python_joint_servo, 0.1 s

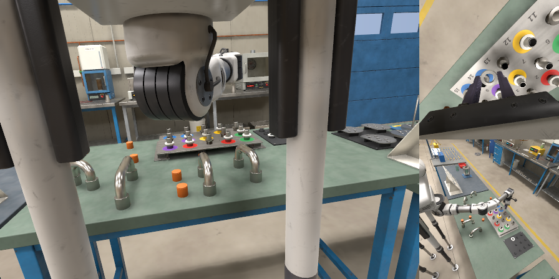R joints 33 95 -89 52 -87 93 -130, 912 -85 120, 0 -1 -100, -52 -85 0, 36. Torso joints 671. Base. Camera -145 8 313, 95 -14 -29, -17 -98 -6
arm.servo_j([0.580, 1.650, -1.560, 0.909, -1.522, 1.626, -2.265])
arm.gripper.move(0.036)
torso.move(0.671)
base.move(0.000, 0.000, 0.000)

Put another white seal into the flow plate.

arm.servo_j([0.605, 1.642, -1.561, 1.021, -1.521, 1.616, -2.178])
arm.gripper.move(0.025)
